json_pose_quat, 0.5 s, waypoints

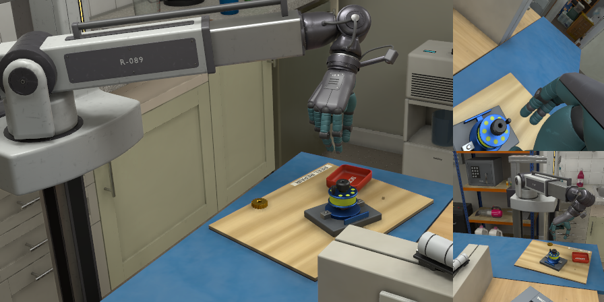R 568 313 166, 5 2 -100, 12 -99 -1, 38, tips 15 21 122, 24 74 123, 6 74 123, -9 32 78, -18 32 70. Camera 1248 -819 751, -59 69 -41, 77 63 -6
{"arm": {"position": [0.568, 0.313, 0.166], "rotation": [0.008, -0.998, -0.062, -0.024], "gripper": 0.038, "thumb": [0.015, 0.021, 0.122], "index": [0.024, 0.074, 0.123], "middle": [0.006, 0.074, 0.123], "ring": [-0.009, 0.032, 0.078], "little": [-0.018, 0.032, 0.070]}}

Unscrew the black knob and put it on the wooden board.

{"arm": {"position": [0.582, 0.297, 0.135], "rotation": [-0.002, -0.938, -0.348, -0.008], "gripper": 0.036, "thumb": [0.015, 0.022, 0.122], "little": [-0.018, 0.033, 0.071]}}
